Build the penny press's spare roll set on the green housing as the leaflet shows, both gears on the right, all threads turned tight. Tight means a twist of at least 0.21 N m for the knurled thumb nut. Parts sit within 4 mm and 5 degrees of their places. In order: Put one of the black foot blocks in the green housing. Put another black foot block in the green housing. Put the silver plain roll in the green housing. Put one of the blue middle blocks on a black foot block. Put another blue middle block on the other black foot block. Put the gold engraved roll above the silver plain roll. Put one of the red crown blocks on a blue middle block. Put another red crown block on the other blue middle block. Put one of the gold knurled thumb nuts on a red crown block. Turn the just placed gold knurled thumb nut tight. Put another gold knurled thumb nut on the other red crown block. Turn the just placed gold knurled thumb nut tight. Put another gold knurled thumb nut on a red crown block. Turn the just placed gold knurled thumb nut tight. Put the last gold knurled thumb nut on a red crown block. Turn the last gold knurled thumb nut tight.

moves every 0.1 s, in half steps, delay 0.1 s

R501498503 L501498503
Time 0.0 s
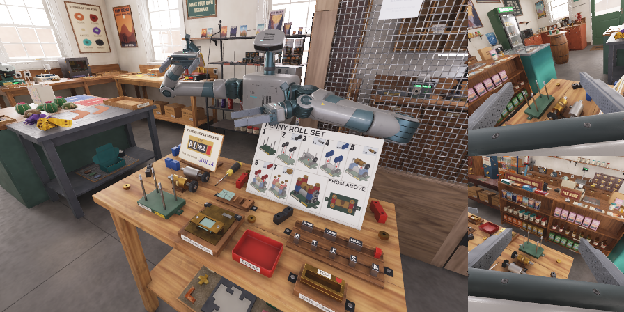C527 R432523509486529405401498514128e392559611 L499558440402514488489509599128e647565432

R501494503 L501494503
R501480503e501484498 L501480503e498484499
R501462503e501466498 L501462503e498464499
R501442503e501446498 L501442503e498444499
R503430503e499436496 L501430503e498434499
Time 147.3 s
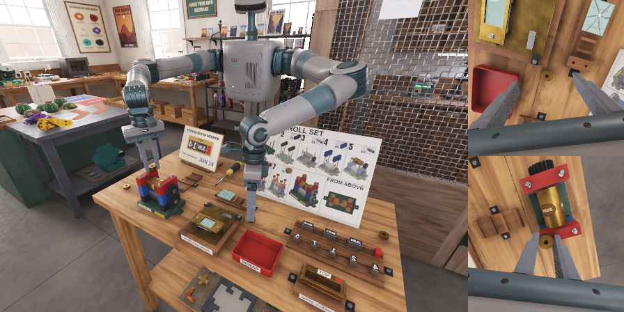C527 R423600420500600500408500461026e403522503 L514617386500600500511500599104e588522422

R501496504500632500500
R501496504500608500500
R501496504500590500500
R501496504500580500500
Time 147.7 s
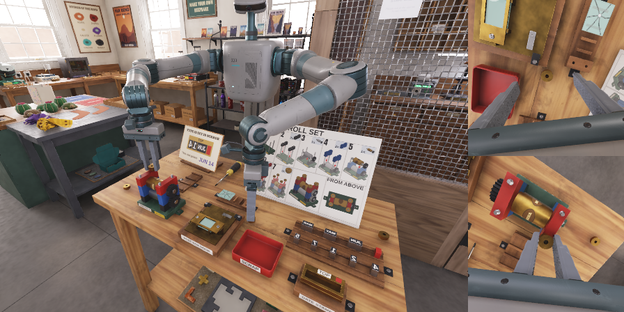C527 R423600420500600500403500525026e402522503 L514617386500600500511500599104e588522422

R501496504500576500500
R501496504500576500500
R501496504500576500500
R499496504500576500500
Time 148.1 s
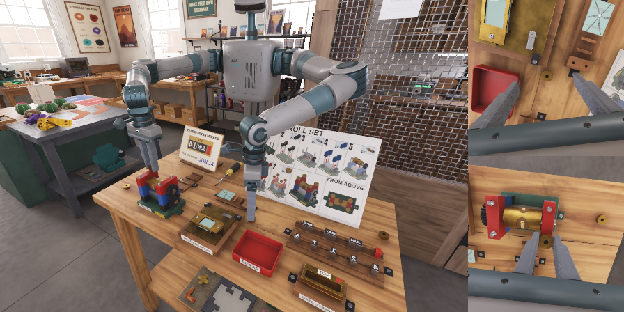C527 R423600421500600500422500562026e402522503 L514617386500600500511500599104e588522422

R499496504500574500500
R499496504500574500504
R499496504500576500500
R499496504500574500500
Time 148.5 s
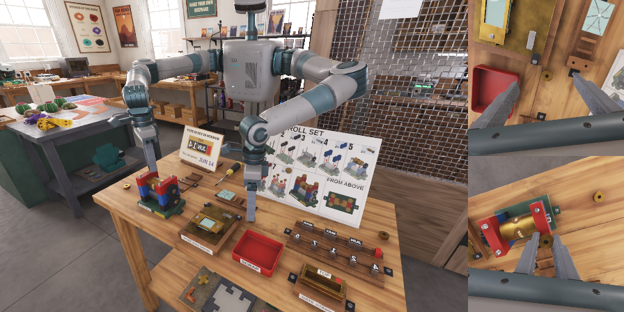C527 R423600421500600500452500588025e402522503 L514617386500600500511500599104e588522422

R499498504500494500500
R501498504500470500500
hold
hold
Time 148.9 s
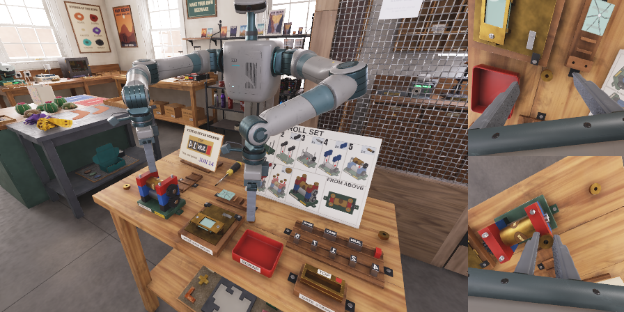C527 R423600421500600500452500588025e402522503 L514617386500600500511500599104e588522422

hold
R501498504500510500500
R501498504500522500500
R501498504500526500500
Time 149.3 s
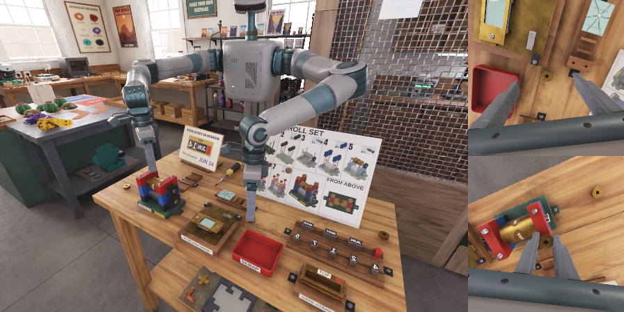C527 R423600421500600500453500588025e402522503 L514617386500600500511500599104e588522422

hold
hold
hold
hold
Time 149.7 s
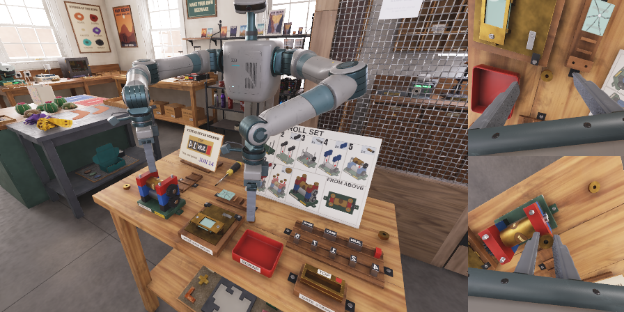C527 R423600421500600500459500591025e402522503 L514617386500600500511500599104e588522422

hold
R499498504500502500523 L501516504500500500460
R499494504 L502536505500498500460
R492472506500498500500 L502560505501498498460
R480450510500488500500 L502570505501498498475
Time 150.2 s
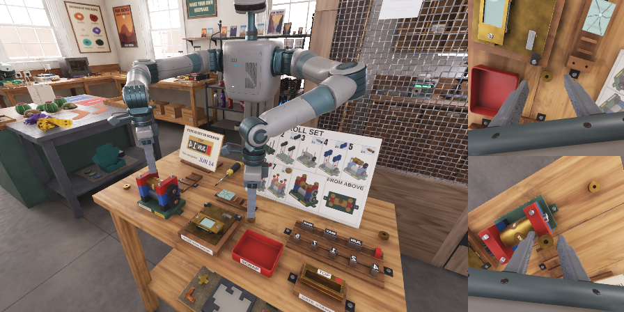C527 R423600421500600500459500591048e402522503 L514619386500600500511500599064e588523422

R448440522500468500500 L501566504
R414448536500446500500 L501554504
R389482547500428500500 L499532504
R379520550498416499500
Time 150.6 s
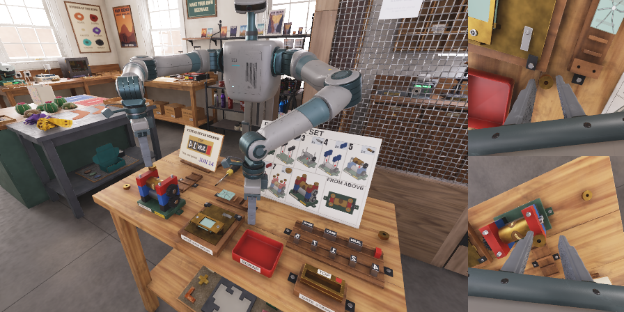C527 R415592424500600500444500583048e396518509 L515630386500600500510500600039e585530423

R383560547500412500500
R393588542500410500500
R407600538500414500500
R419600534500420500500
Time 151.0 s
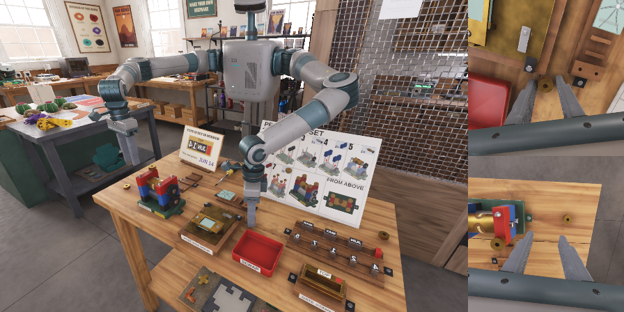C527 R399599430500600500415500553048e390522514 L515631387500600500510500600039e585530423

R436586527498434499500
R451568521497448501500
R470540515497468501500
R487520508
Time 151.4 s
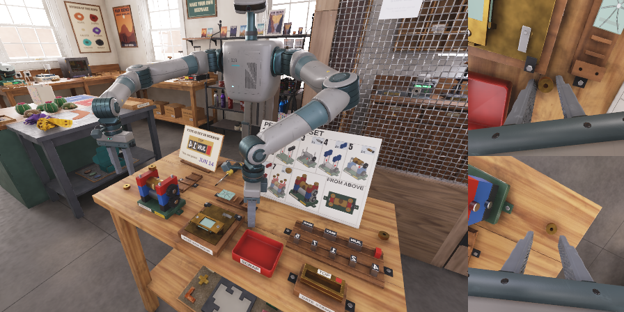C527 R387615434501600500401501515048e387531519 L515631386500600500510500600039e585530423

hold
R501500503
hold
hold
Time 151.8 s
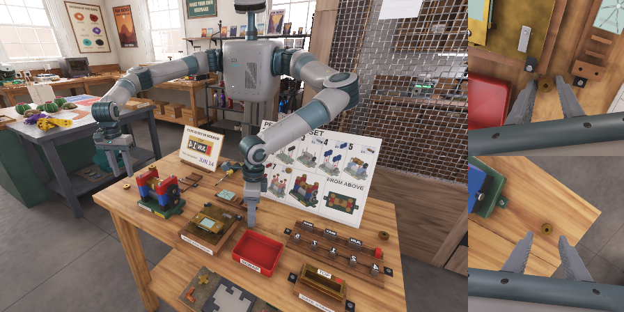C527 R386617434500600500401500510048e387531519 L515631386500600500510500600039e585530423

hold
L501498503500500500461
hold
hold
hold
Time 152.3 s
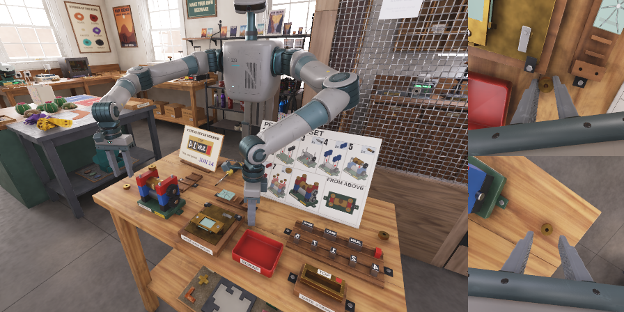C527 R386617435500600500401500510048e387531519 L515631386500600500510500600027e585530423

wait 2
L499494502
L499470502
L497442503
L490408505499492502500
L477390507500480500500
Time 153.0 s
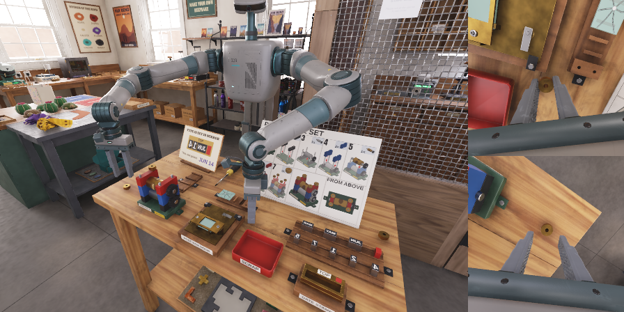C527 R386617434500600500401500510048e387531519 L514625386500600500509500600027e586527422

L452398511500456500500e467448493
L425418515500434500500
L406442516500418500500
L397456518500410500500
